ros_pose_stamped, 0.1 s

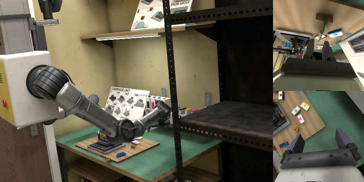R 669 -39 134, 25 66 -71, 94 -35 1, 94. L 558 374 93, 4 -50 -87, 100 9 -1, 26. Base. Camera -376 -1344 678, 57 80 -20, 80 -59 -10
right_pose: {position: {x: 0.6691, y: -0.0385, z: 0.1345}, orientation: {x: -0.758, y: -0.528, z: -0.317, w: 0.217}}
right_gripper: {position: 0.0940}
left_pose: {position: {x: 0.5583, y: 0.3737, z: 0.0926}, orientation: {x: 0.652, y: 0.712, z: -0.177, w: 0.189}}
left_gripper: {position: 0.0263}
base: {forward: 0.0000, left: 0.0000, turn_left: 0.000}

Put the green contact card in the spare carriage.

right_pose: {position: {x: 0.6690, y: -0.0386, z: 0.1344}, orientation: {x: -0.758, y: -0.528, z: -0.316, w: 0.217}}
left_pose: {position: {x: 0.5583, y: 0.3737, z: 0.0819}, orientation: {x: 0.656, y: 0.708, z: -0.176, w: 0.192}}
